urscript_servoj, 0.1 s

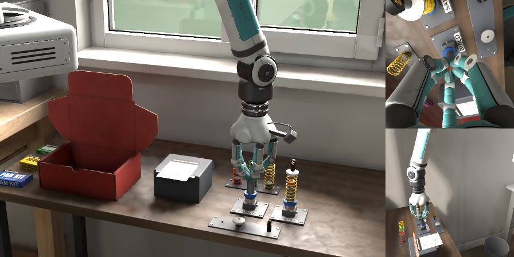R joints 10 66 90 0 24 -148, 591 -88 97, 0 0 -100, -75 66 0, 8, tips 0 -11 147, 12 -4 147, 7 10 146, -7 10 147, -12 -4 146. Torso joints 888. Base. Camera -226 -966 661, 55 75 -36, 81 -59 1
servoj([0.1674, 1.1498, 1.5777, 0.0080, 0.4129, -2.5900])
rq_move(242)
set_thumb([0.000, -0.011, 0.147])
set_index([0.012, -0.004, 0.147])
set_middle([0.007, 0.010, 0.146])
set_ring([-0.007, 0.010, 0.147])
set_little([-0.012, -0.004, 0.146])
set_torso([0.888])
set_base([0.000, 0.000, 0.0000])

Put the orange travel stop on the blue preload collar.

rq_move(244)
set_thumb([0.000, -0.012, 0.147])
set_index([0.013, -0.004, 0.147])
set_middle([0.007, 0.011, 0.146])
set_ring([-0.007, 0.011, 0.147])
set_little([-0.013, -0.004, 0.146])
